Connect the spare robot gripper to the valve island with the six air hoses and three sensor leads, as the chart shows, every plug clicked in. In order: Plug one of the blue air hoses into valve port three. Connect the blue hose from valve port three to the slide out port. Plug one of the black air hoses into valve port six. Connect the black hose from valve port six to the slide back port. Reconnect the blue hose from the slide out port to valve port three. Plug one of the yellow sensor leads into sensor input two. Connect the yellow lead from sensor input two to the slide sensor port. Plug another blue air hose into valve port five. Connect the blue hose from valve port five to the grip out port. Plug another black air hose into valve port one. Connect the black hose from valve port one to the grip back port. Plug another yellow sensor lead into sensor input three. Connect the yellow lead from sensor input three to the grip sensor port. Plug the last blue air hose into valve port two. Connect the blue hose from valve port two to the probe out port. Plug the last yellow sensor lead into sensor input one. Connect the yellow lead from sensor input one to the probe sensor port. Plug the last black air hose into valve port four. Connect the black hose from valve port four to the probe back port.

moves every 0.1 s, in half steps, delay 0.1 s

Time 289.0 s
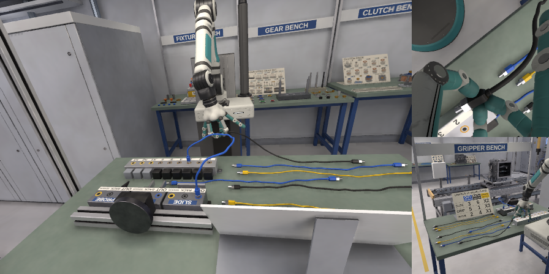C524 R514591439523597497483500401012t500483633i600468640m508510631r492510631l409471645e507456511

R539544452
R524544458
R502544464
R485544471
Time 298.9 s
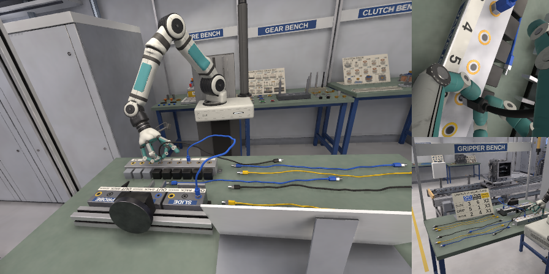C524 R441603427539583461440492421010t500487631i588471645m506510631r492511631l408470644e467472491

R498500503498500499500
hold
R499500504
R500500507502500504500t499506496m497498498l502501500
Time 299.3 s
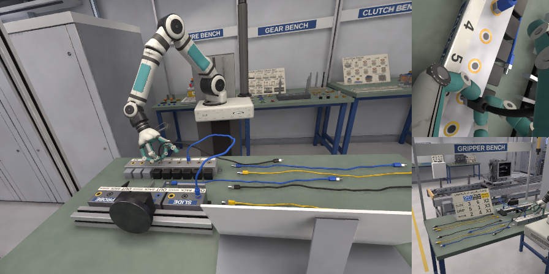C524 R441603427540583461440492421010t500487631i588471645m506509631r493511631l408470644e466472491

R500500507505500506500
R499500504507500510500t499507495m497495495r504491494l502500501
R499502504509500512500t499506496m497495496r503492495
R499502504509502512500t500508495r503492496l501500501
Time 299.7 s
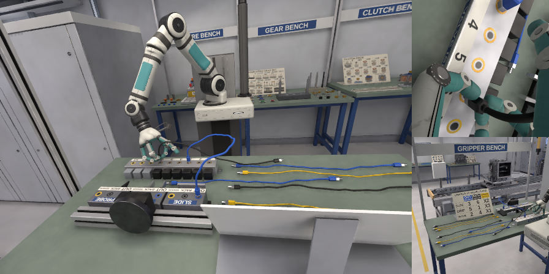C524 R440604428534587465440491420009t500487631i588471645m507508630r494512631l410471645e469471491

R498504503507502510500r503492496
R498504503504500508500m496496496
R499502502502500504500
R499500502
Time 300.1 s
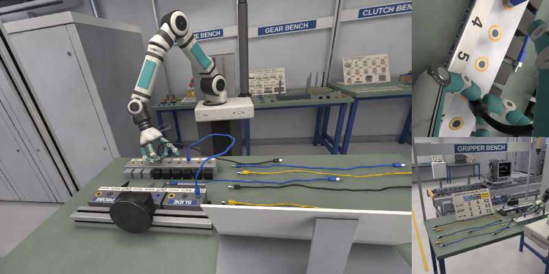C524 R440604428529590468440491421008t500487631i588471645m507507630r495512631l411471645e471470491

hold
hold
hold
R496500502503500500500
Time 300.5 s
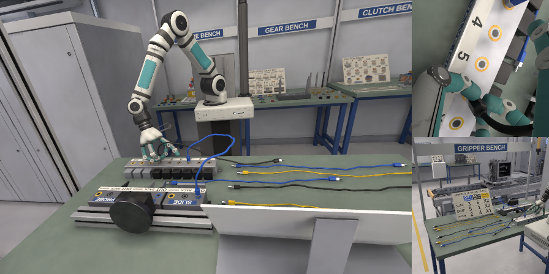C524 R440604428529590468440491421008t500487631i588471645m507507630r495512631l411471645e471470491

R495502504506500502500t500507495i501500500m496497497
R494502505508500503500t500505497i506498497m498499499r501493497l494498497
R492500504508500503500t500501499i517495490m500503501r499497499l484495490
R491500506510500503500t500498501i517495489m502506503r497500501l483495489
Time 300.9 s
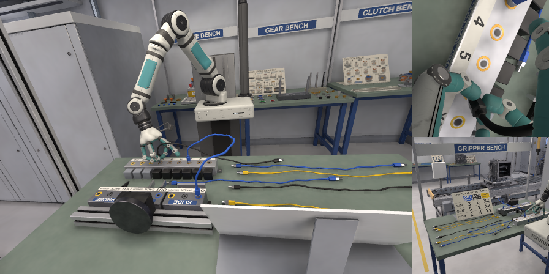C524 R440604429528592472440494420009t500487632i595469642m507507630r495513632l404469642e472470490

R491502506510502503500t500498501i519494487r496500501l487496491
R495500504510502503500i514496489r496499501l489497491
R498498503510500503500i507498494r497499500l493498494
Ri501500499
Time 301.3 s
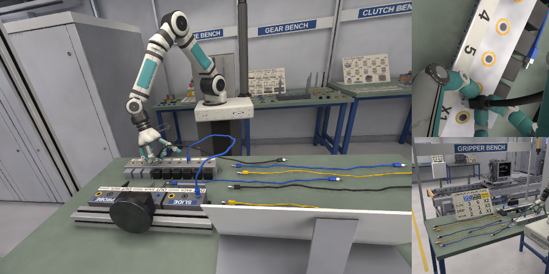C524 R438605430526594480439499420015t500484633i614463628m508512633r491513633l389464631e472470489

Rr498499500
hold
Rm498497500r500499500
Rm497496500r501500500
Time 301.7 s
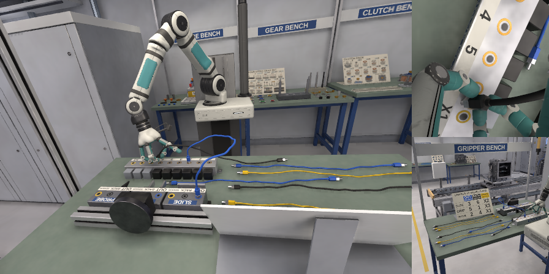C524 R438605430526595480440500420015t500484633i613463629m508512633r490513633l387464629e472470489

Rm497496500
Rm497496500
Rt500502499m499499499r501499499
Rt500505497i497501503m498497497r503496498l502500502
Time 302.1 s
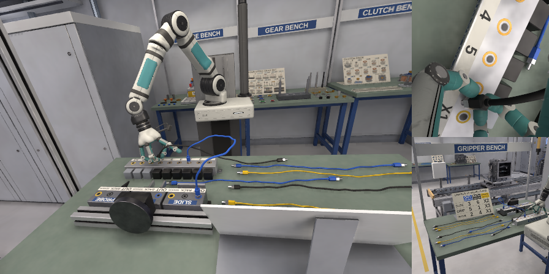C524 R438605430526595480440500420012t500484633i613463629m506508634r491513633l387464629e472470489

Rt500507495i494502505m497495495r504494496l505501505
Rt500508495i494502505m496494495r504494496l506502506
Ri494502505r504494495l507502506
Rt500507495i494502505l507502506
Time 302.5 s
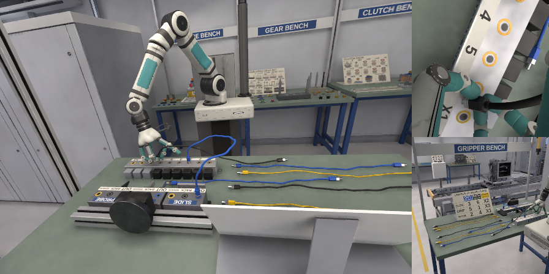C524 R438605430526595480440500420009t500486632i606466635m505507632r492512632l394466636e472470489

Rt500507495i494502504m496495495l506502505
Ri494502504r504494495
Ri494502504l503501502
Ri493502504
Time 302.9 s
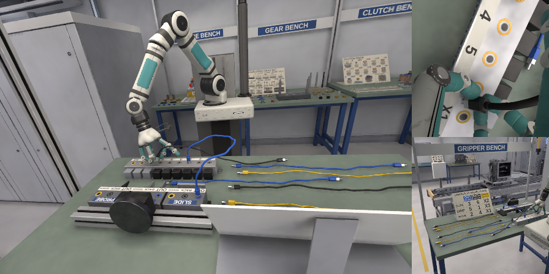C524 R438605430526595480440500420009t500486632i599468640m505507632r492512632l400467640e472470489

Ri493502504
Ri493502504
R499496502
R496494502502496504500i496501502
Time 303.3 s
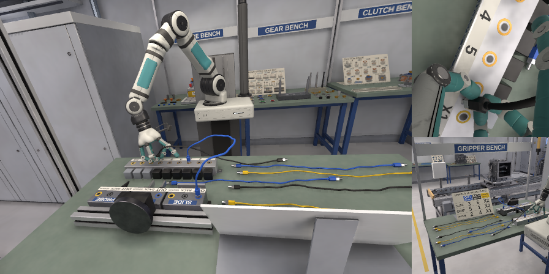C524 R438605430526595480440500420009t500486632i591470644m505507632r492512632l403468642e472470489

R495494504503488510500
R495498504504482515500
R496502505507478518500
R498502503508476519500
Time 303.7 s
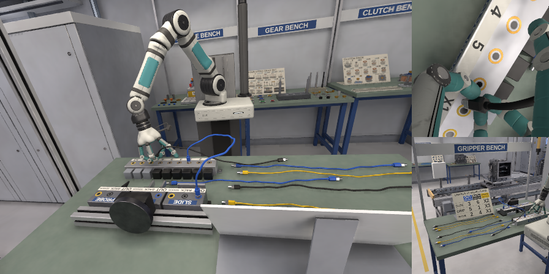C524 R436605430518597486450497414008t500486632i589471645m505507632r492512632l403468642e474469488

R498502503510476520500
R498504503510474520500
R495504504508474519500
R496504505508478516500
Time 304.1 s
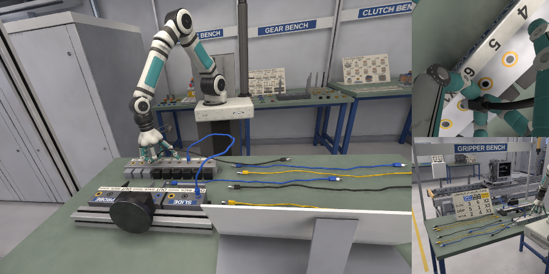C524 R435606431506600495468498405008t500486632i589471645m505507632r492512632l403468642e477469486

R498502503509484512500
R499500502507488508500
hold
hold
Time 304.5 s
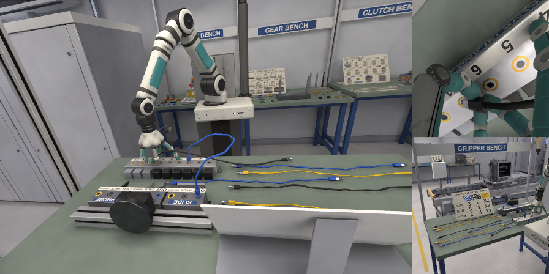C524 R434606431500600500477500403008t500486632i590471645m505507632r492512632l403468642e478469485

hold
R500500503
R500502503t500506496m497496496r504495496
R500502503t500505497m498496497r503495497
R500504503m498497497r503496497
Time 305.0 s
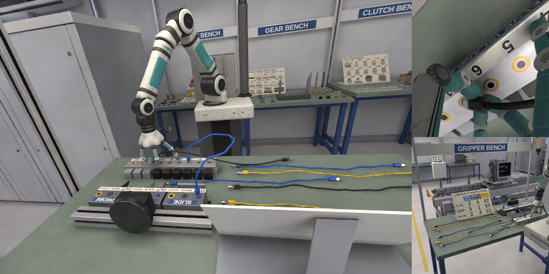C524 R434607431501600500476500403009t500486632i590471645m505507632r492512632l403468642e478469485

R500506503m498497498r502496498
R500506503t500504497
R500508503m498497498
Rt500503498m499498498r502497498l496499497
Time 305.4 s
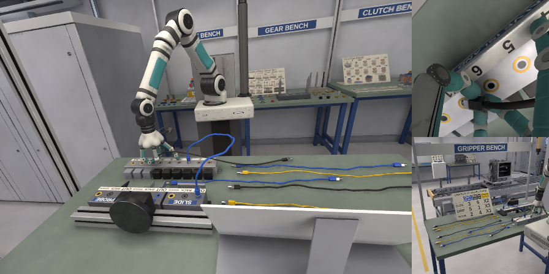C524 R434607431501600500476501403009t500486632i591471644m505508632r492512632l403468642e477470485

R502508504t500501499i499500500m499499499r501499499l499500500
Rt500499500m500500499r500501500
Ri499500500m500501500l501500501
Ri499500501m501501500r499501500l499500499
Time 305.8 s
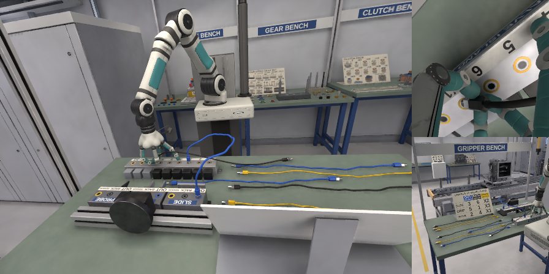C524 R434607431501600501476501403011t500485633i592471643m506508633r491513633l401467641e477470485

Rt500499500
Rt500497500i499500501m502503500r498502500l501501501
Rt500493500i508497496m505507500r496505500l498500499
Rt500491500i511496494m508510500r495507500l492499494
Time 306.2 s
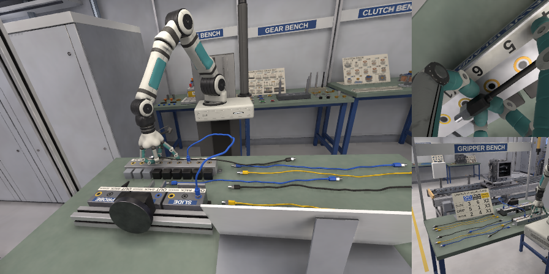C524 R434607431501600501476501403016t500482633i592471644m507510633r490514633l402467641e477470485

R502506501i517494488m506508500r496505500l486497488
Rt500497500i514495489r498502500
Ri512496489l489497491
Rt500501500i505498495l495498495
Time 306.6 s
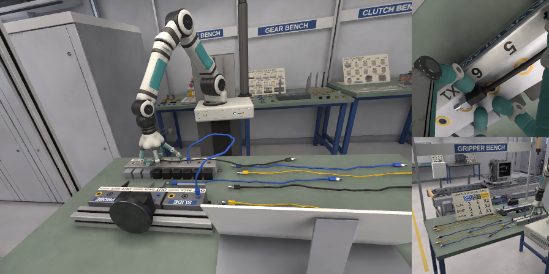C524 R434608431500600501476501403033t500475633i611464631m514519633r486520633l393466634e477470484

Ri500500499l496498496
Ri502500499l496498496
Ri503499497l496499496
Ri502499498l496499496
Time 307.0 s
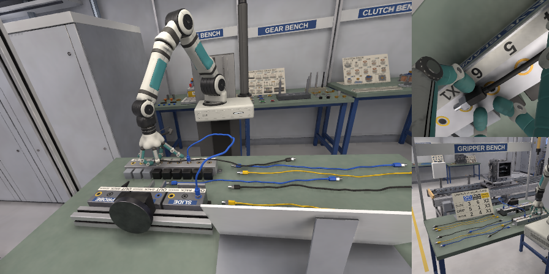C524 R434608431500600500476500403033t500476633i612464630m514519633r486520633l390464632e477470484

R500498503l497499497
R500500507l498499498
R499504512
Rl497499497
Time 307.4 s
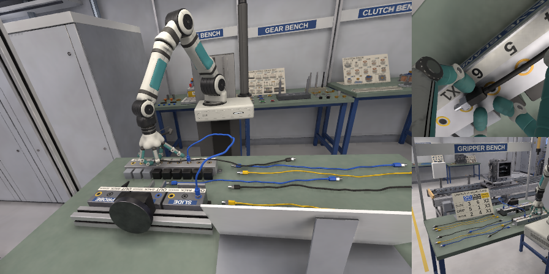C524 R434609432500600500476500403033t500476633i613463629m514519633r486520633l389464631e477470485

hold
hold
Rt500504500m498497500r502497500l498499498
Rt500505500m497496500r503496500
Rt500505500m497496500r503496500
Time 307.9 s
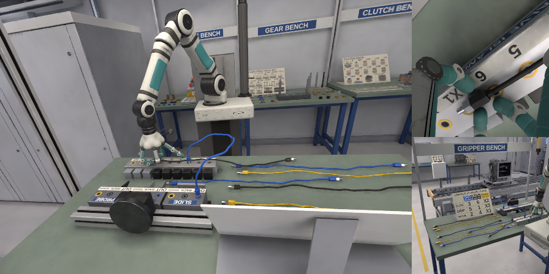C524 R434609433500600500476500403029t500478633i613463629m513518633r487518633l388464630e477470485

Rt500505500m497496500r503496500
Rt500505500m497496500r503496500
Rt500505500m497496500r503496500
Rt500500499m500499499r500499499
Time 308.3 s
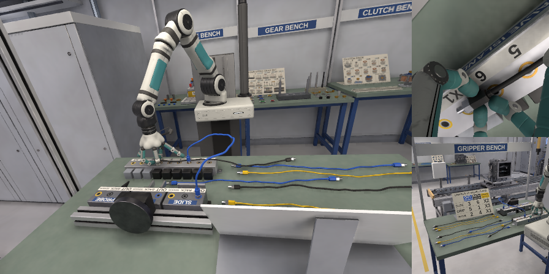C524 R434609433500600500476500403018t500484633i613463629m510514633r490514633l387463629e477470485

R500500503t500503497i499501501m498497497r502498497l501501501
Rt500506494i496502504m497495495r503495495l504502504
Rt500508494i494502506m496494495r504494495l507502506
Ri494502505l508502506
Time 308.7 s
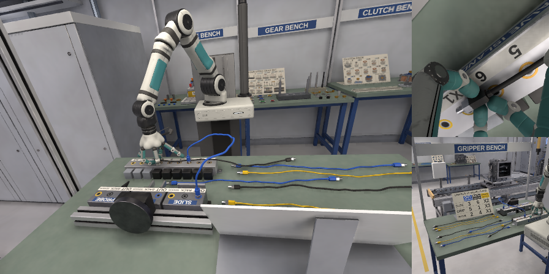C524 R434609433500600500476500403016t500484632i611464631m509513632r491513631l390465632e477470485

Ri494502505r503495497l507502506
Ri494502505l506502505
Ri494502505l506502504
Ri494502505l503501502
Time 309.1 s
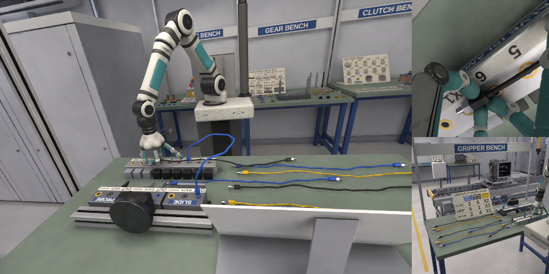C524 R434609433501600500476500403015t500485632i607466635m509513632r491513632l398467639e477470485

R499496502t500509494i494502505m496493495r504493495
R499490502t500510493m496492494
R500480500499498502500r504492495
R502468501t500510493
